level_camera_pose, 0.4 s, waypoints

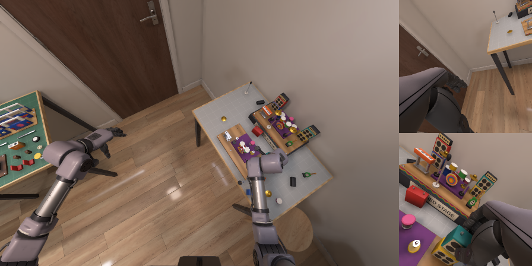R 366 786 165, 0 100 0, 87 0 49, 23, tips 16 29 124, 22 67 125, 5 67 125, -12 43 55, -28 40 51. L -392 677 204, 0 100 0, -38 0 -93, 96, tips 15 12 123, 26 -105 124, 5 -106 125, -16 -106 122, -40 -102 103. Base. Head 0 69. Camera 1707, 0 93 36, 100 0 0
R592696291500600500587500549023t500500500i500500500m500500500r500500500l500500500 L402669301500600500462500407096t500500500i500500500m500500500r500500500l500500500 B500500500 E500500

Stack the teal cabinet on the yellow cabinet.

R592697292500600499585501553009t500512497i500495499m500494498
